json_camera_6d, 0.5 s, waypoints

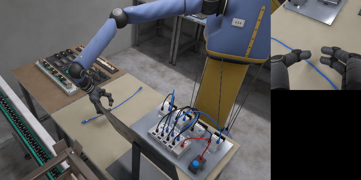R -161 117 1426, 59 65 48, -29 73 -62, 23, tips 0 -24 158, 15 22 160, -15 22 160. Base. Camera 1087, 2 -76 -65
{"arm": {"position": [-0.161, 0.117, 1.426], "rotation": [0.754, -0.226, -0.617, -0.290, 0.728, -0.621], "gripper": 0.023, "thumb": [0.000, -0.024, 0.158], "index": [0.015, 0.022, 0.160], "middle": [-0.015, 0.022, 0.160]}, "base": [0.000, 0.000, 0.000]}

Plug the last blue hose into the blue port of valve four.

{"arm": {"position": [-0.255, 0.144, 1.391], "rotation": [0.984, -0.163, -0.067, 0.065, 0.690, -0.721], "gripper": 0.023, "thumb": [0.000, -0.024, 0.158], "index": [0.015, 0.022, 0.160], "middle": [-0.015, 0.022, 0.160]}, "base": [0.000, 0.000, 0.000]}
